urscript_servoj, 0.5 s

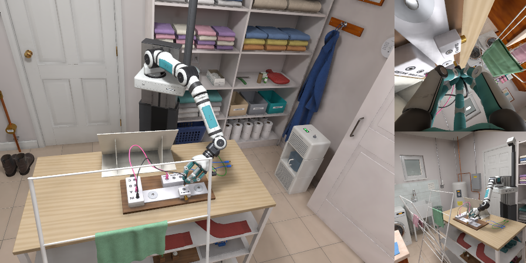R joints -45 79 52 -63 64 122, 696 356 122, 61 -52 -59, 47 -36 80, 9, tips 0 -11 145, 10 -4 145, 9 9 146, -9 9 146, -10 -3 145. Torso joints 858. Base. Camera 1650 432 1096, -82 -5 -57, -14 98 12
servoj([-0.7889, 1.3816, 0.9141, -1.1049, 1.1149, 2.1359])
rq_move(241)
set_thumb([0.000, -0.011, 0.145])
set_index([0.010, -0.004, 0.145])
set_middle([0.009, 0.009, 0.146])
set_ring([-0.009, 0.009, 0.146])
set_little([-0.010, -0.003, 0.145])
set_torso([0.858])
set_base([0.000, 0.000, 0.0000])

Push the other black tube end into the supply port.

servoj([-0.7886, 1.4077, 0.8918, -1.1083, 1.1086, 2.1392])
rq_move(255)
set_thumb([0.000, -0.008, 0.144])
set_index([0.006, -0.002, 0.143])
set_middle([0.004, 0.005, 0.143])
set_ring([-0.003, 0.004, 0.142])
set_little([-0.005, -0.001, 0.142])
